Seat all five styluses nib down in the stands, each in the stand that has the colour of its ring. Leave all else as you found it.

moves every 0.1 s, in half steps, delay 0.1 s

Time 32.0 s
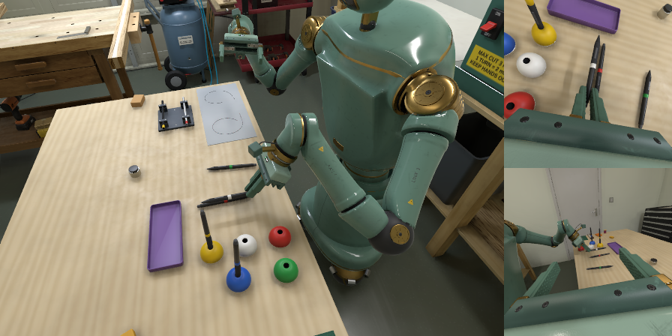C544 R483601471503507400401488496110e515660538 L487647376443581488478500598009e563637337

L499482502519480503500
L496482503525476504500
L496482503527474505500
L497482501527474505500
L497484501527472505500
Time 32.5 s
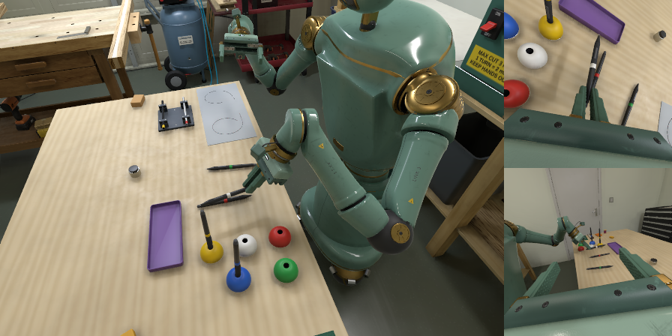C544 R483601471503507400401488496110e515660538 L486642376442581492458479588009e562635336

L497486501527472505500e501504503
L496486500526474507500
L496486498526474507500
L496486498527472505500
L498486499527474505500
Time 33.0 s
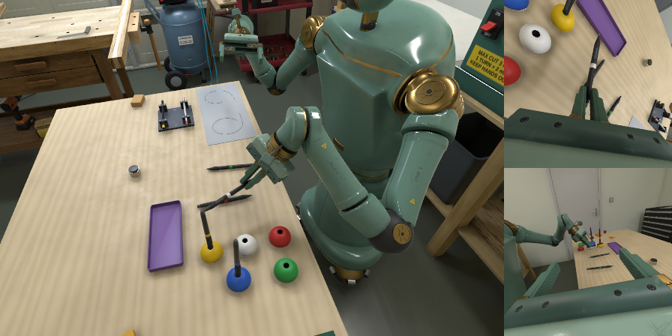C544 R483601471503507400401488496110e515660538 L485639376439579497441458569009e562636337

L498484499527474505500
L497484496527472505500
L497484496527472505500
L497484496527474505500e501506503
L497484496527474505500
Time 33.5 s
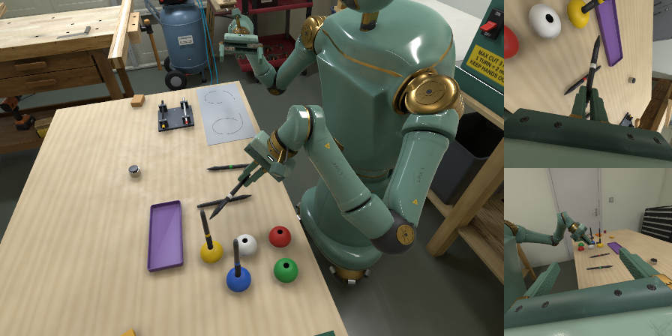C544 R483601471503507400401488496110e515660538 L484635375436577501429441539009e563635336

L498484495527474505500
L499480493526474507500
L499480493527474505500
L500480491527472505500
L501478489527472505500
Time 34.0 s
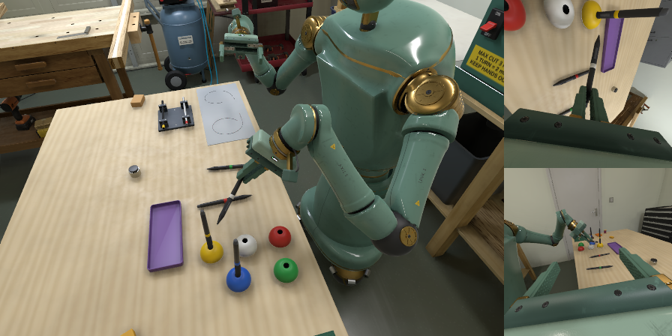C544 R483601471503507400401488496110e515660538 L484630373432573503427432500009e564635335

L502476488527474505500
L501476485527474505500e504498497
L501476485527474505500e504498497
L502474483525474504500e503494495
L503472481525472504500
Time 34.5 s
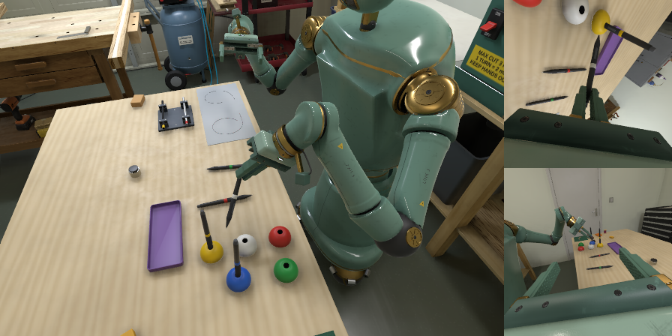C544 R483601471503507400401488496110e515660538 L484624369428569504434434464009e565634334

L504474480527472505500
L503474477526474507500
L504474475526474507500
L505474473527474505500
L506476471527474505500
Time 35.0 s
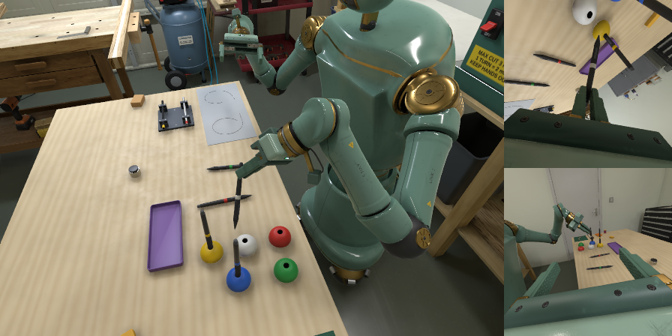C544 R483601471503507400401488496110e515660538 L484617363424565501451444433009e567631331

L506478471527472505500
L504482471527472505500e509498496
L502484470527474505500e508500497
L502488470527474505500e511500497
L505492469527472505500e514502496
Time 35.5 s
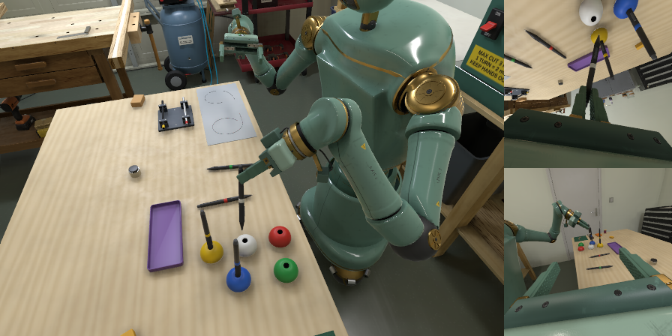C544 R483601471503507400401488496110e515660538 L485612355422562498473463411009e571630329

L505494469527472505500
L502498470527474505500
L502502471527474505500
L502510471525472504500
L501514473524474506500
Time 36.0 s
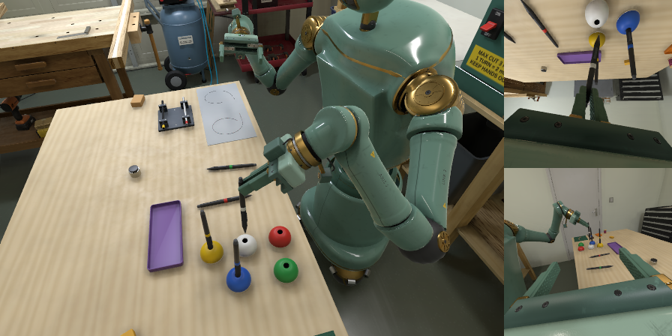C544 R483601471503507400401488496110e515660538 L486611347420560493496484401009e574631329

L500516482520480506500
L503518490514486503500
L502510496508492502500
L501502498503496499500
L500500500
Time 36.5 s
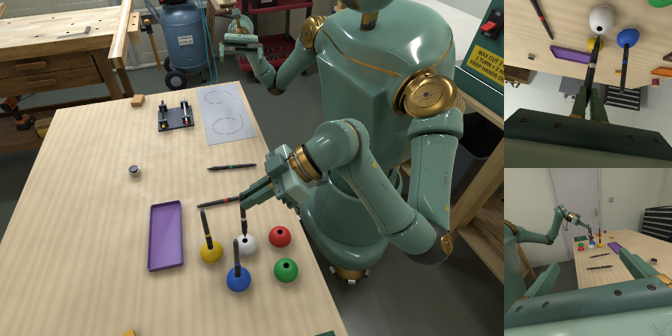C544 R483601471503507400401488496110e515660538 L486615343420559489513500401009e577634330

hold
hold
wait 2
L502502501e497508505
L502506501
L500510500
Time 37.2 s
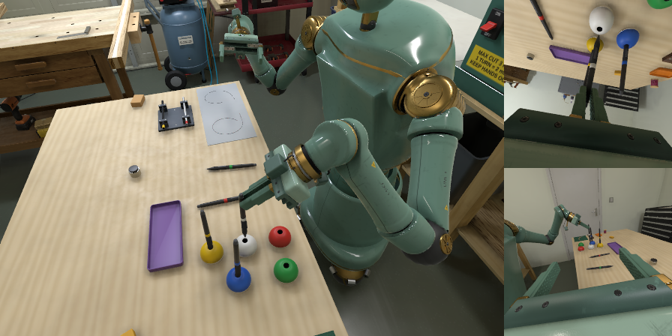C544 R483601471503507400401488496110e515660538 L486616343420559489514500401009e576635330

L499510502
L500510500
L500510500
L500510500
L502510501
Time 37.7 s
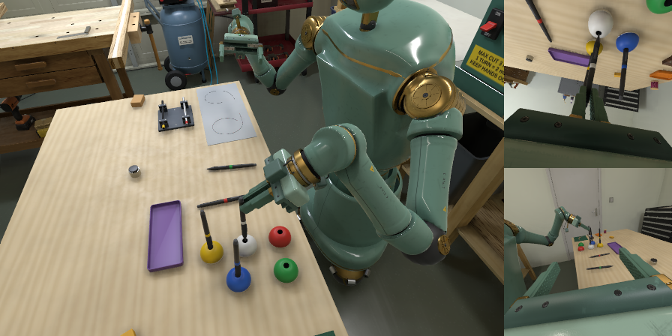C544 R483601471503507400401488496110e515660538 L485619343420559489514500401009e577637331

L502510501
L500510500499500502500
L500510500
L502510501
L502510501
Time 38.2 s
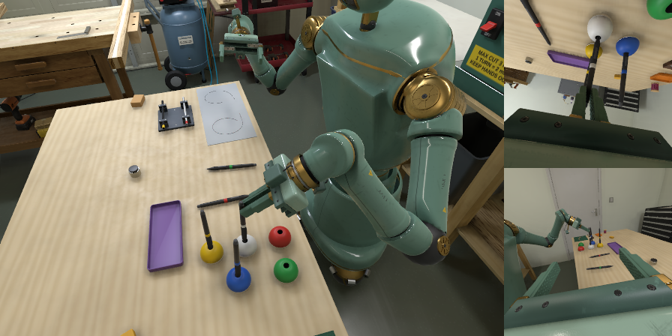C544 R483601471503507400401488496110e515660538 L485622343420559489514500401009e579640332

L502510501
L500510500
L500510500
L500508500
L502506501
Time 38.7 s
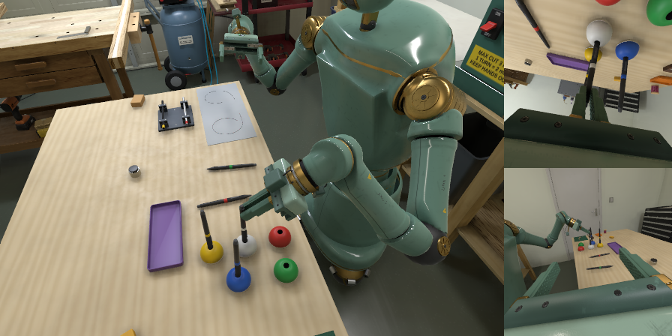C544 R483601471503507400401488496110e515660538 L485625343420559489514500401009e580642333

L502508501
L500500500
hold
hold
hold
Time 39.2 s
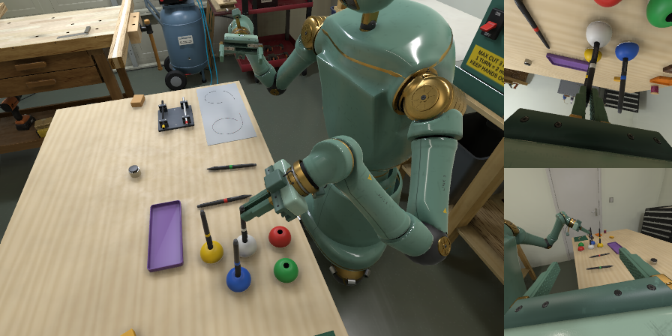C544 R483602471503507400401488496110e515660538 L485625343420559489514500401009e580641333

hold
hold
L500500500500500500525
hold
hold
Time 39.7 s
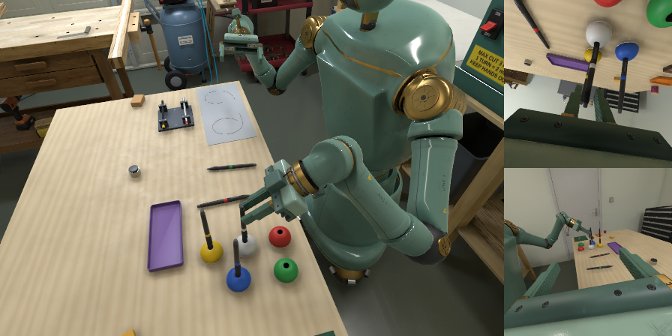C544 R483601471503507400401488496110e515660538 L485625343420559489514500401034e580642333

L502498501
L508496502501500498500
L523490508502500492500
L532488517502500483500
L528492528505498473500
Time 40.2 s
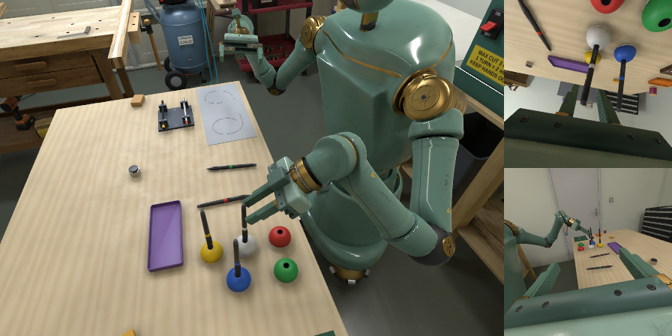C544 R483601471503507400401488496110e515660538 L489624344423564489514500401034e581637330

L518500534507498465500
L507506533508498463500
L499508536509498462500
L493510539509498462500
L486512544508498463500
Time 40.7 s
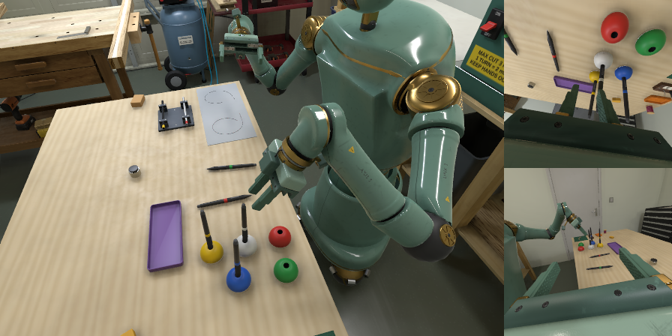C544 R483601471503507400401488496110e515660538 L491626354449586493517502401034e568620326

L479516548505498464500
L471518550505498464500
L464522551508498463500e423466539
L463526548510498464500e424474546
L463528544507498465500
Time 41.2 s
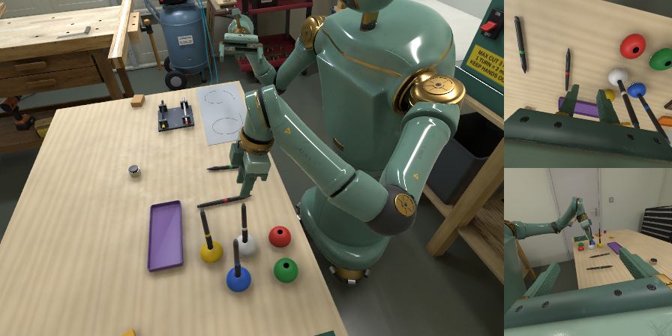C544 R483601471503507400401488496110e515660538 L483631366479598497519501402034e552610332

L463528539507498465500e435462550
L466530534507498465500e442466553
L471532530508498468500
L474536524508498468500
L478536520506500471500
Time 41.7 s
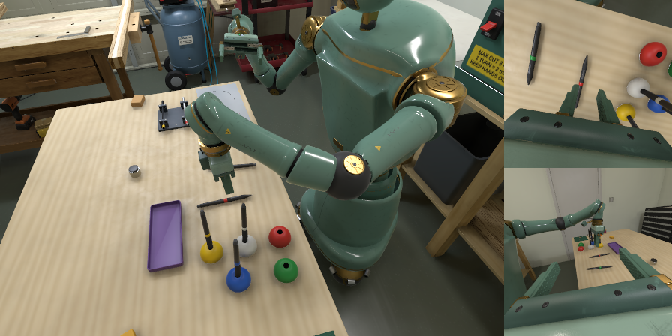C544 R483601471503507400401488496110e516660538 L474640375512599503522500402034e535602346

L486532513503500481500
L495524506503500490500e485498524
L499512502
hold
L502500501
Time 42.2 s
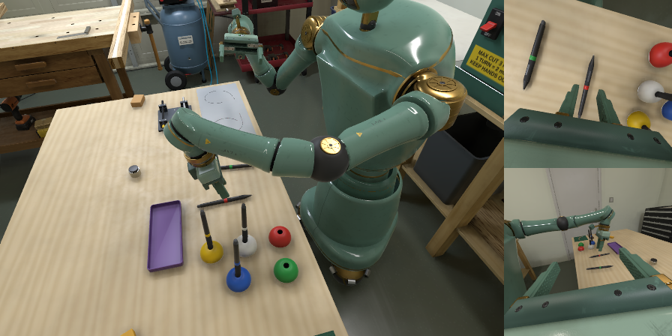C544 R483601471503507400401488496110e515660538 L471646378526596506522500402034e527600357

hold
hold
L500500500
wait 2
L502516501
L502534501
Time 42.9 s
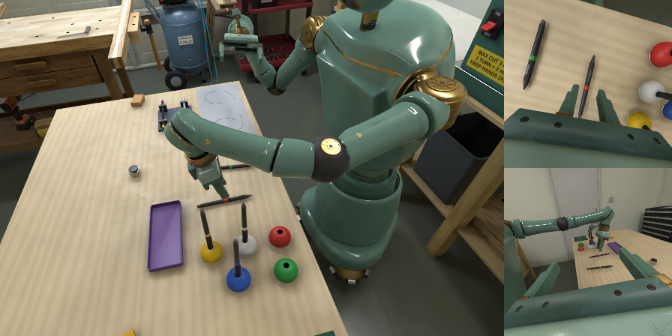C544 R483602471503507400401488496110e515660538 L471646378525597506522500402034e528601357

L500542500
L499538502
L499528502
L502518501
L502510501
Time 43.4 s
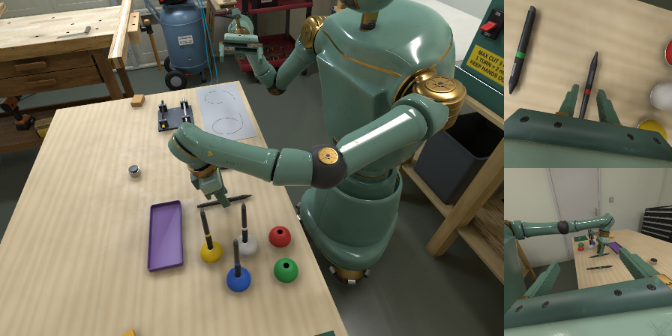C544 R483601471503507400401488496110e515660538 L471656378526596506522500402034e528608358

L502506501
L500502500
hold
hold
L502498501498502499466
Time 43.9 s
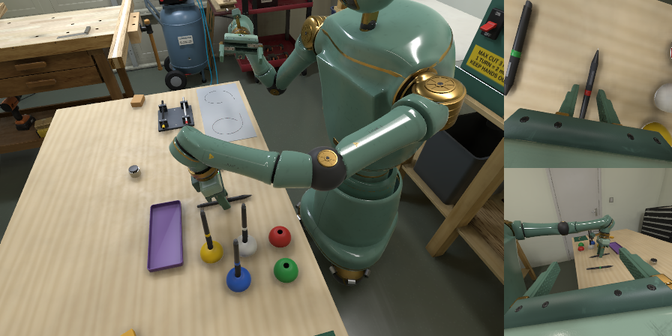C544 R483601471503507400401488496110e515660538 L471658378525597506522500402034e528608358

hold
L500498500500500500500
hold
L502496501
L502484501
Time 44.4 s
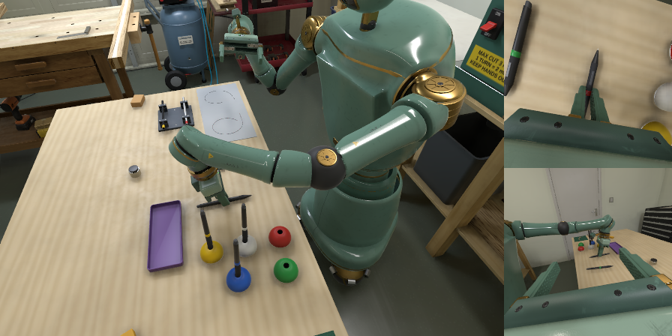C544 R483601471503507400401488496110e515660538 L471658378526596506522500402011e528608358

L503468499
L502454501
L502450501
L502468501
hold
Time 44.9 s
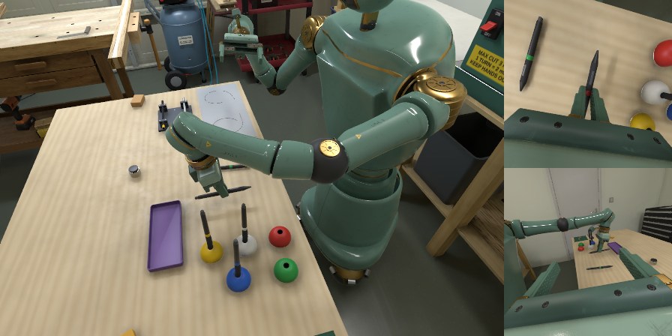C544 R483601471503507400401488496110e515660538 L471648378526597505521500402011e527601357

L500498500
hold
L502494501501500503500
L504480497503504508500
L507464495504508514500
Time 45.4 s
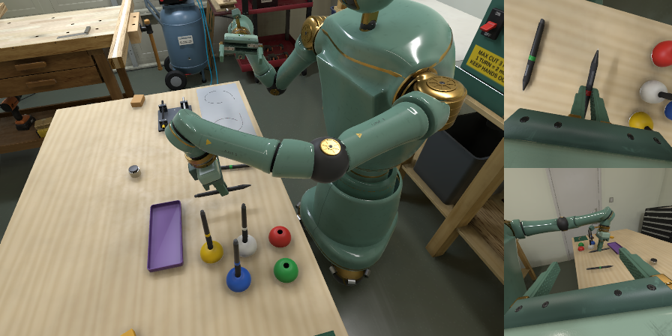C544 R483602471503507400401488496110e515660538 L472646378523597506520501402011e528601355

L513454493507512522500
L517450489510516528500e541510443
L522454484514518530500
L523460483511518531500
L524464481511518531500
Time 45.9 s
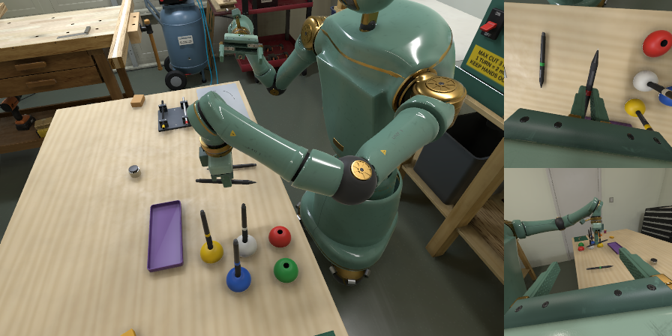C544 R483602471503507400401488496110e515660538 L475635375502599512506512401011e537602344

L524466481511518531500
L525470479511518531500
L527472478511518531500
L531474476511518531500
L529476475511518531500e555546477
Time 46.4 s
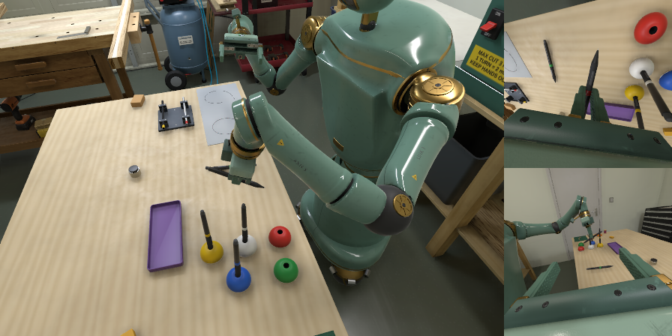C544 R483601471503507400401488496110e515660538 L483626368473593526482522404011e555612330

L529480475511518531500e553550485
L530486473511518531500
L530488473511518531500
L527490474511518531500
L526494476511518531500
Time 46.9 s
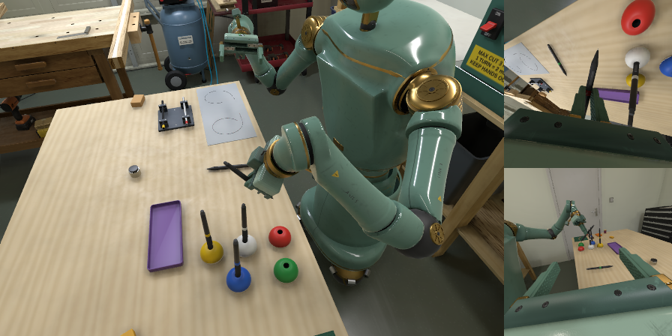C544 R483601471503507400401488496110e515660538 L491622361453578542459523412011e570626327

L528496476511518531500
L528498476511518531500
L526502477511518531500e533556524
L524504481511518531500
L524506481511518531500
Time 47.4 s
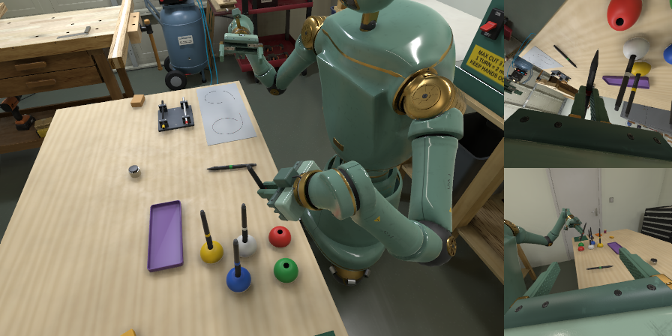C544 R483601471503507400401488496110e515660538 L497622355442559557441518421011e580637330

L524508481510518532500
L524510481510518532500
L523516483511518531500
L522520484512518529500
L517522489508514523500
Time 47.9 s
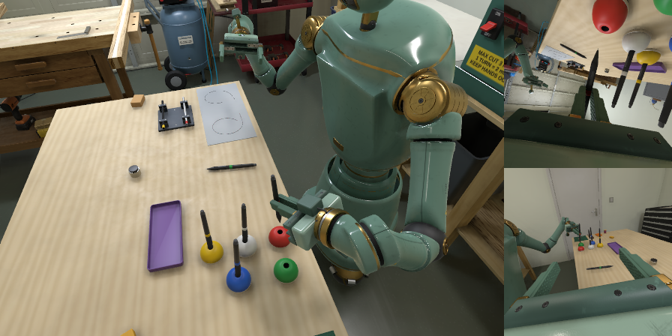C544 R483601471503507400401488496110e515660538 L504625349439531573424504435011e586651340

L510522494504510514500
L504514497502504505500
Le494506508
L502500501500500500500
hold
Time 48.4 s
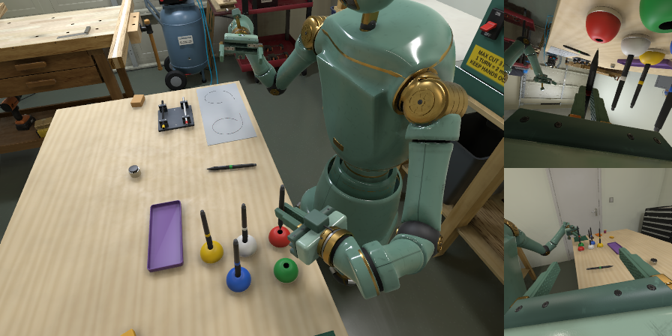C544 R483601471503507400401488496110e515660538 L505629348441526576421500438011e586654343

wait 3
L499502502
L499506502
L502510501
L502512501
L502510501
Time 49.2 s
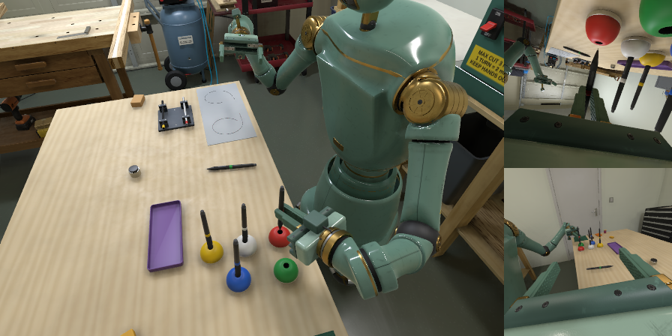C544 R483601471503507400401488496110e515660538 L505630348441526576421500439011e586655344

L502510501
L502510501
L500510500
L500510500
L502510501
